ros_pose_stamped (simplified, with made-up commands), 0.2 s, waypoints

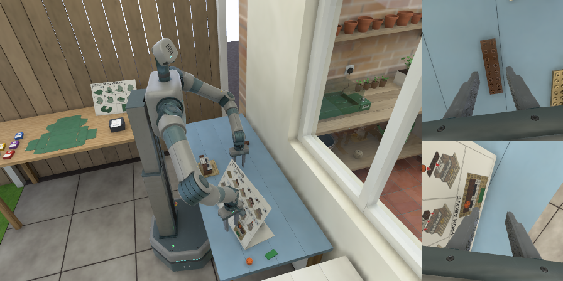R 330 -481 92, -1 1 -100, -89 -46 0, 49. L 450 18 58, 0 0 -100, -98 -19 0, 50. Base. Camera 238 -1368 1358, 2 80 -60, 99 -7 -7
right_pose: {position: {x: 0.3297, y: -0.4805, z: 0.0915}, orientation: {x: -0.855, y: 0.519, z: 0.005, w: 0.001}}
right_gripper: {position: 0.0494}
left_pose: {position: {x: 0.4503, y: 0.0178, z: 0.0582}, orientation: {x: 0.773, y: -0.635, z: -0.002, w: 0.001}}
left_gripper: {position: 0.0502}
base: {forward: 0.0000, left: 0.0000, turn_left: 0.000}

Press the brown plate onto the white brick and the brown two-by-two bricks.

right_pose: {position: {x: 0.3628, y: -0.5541, z: 0.0852}, orientation: {x: -0.864, y: 0.504, z: 0.000, w: -0.002}}
left_pose: {position: {x: 0.4505, y: 0.0178, z: 0.0581}, orientation: {x: 0.773, y: -0.635, z: -0.002, w: 0.001}}
base: {forward: 0.0000, left: -0.0001, turn_left: 0.000}
